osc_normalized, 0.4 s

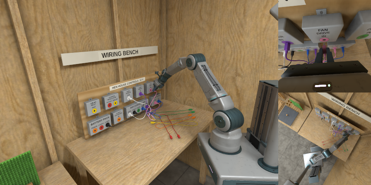R 438 -619 227, 48 -41 -77, -64 -77 1, 12. Base. Camera 445 765 658, 9 -95 -31, -100 -8 -5

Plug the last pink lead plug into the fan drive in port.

[0.042, -0.039, -0.007, 0.000, 0.000, 0.000, 0.99, 0.000, 0.000, 0.000]
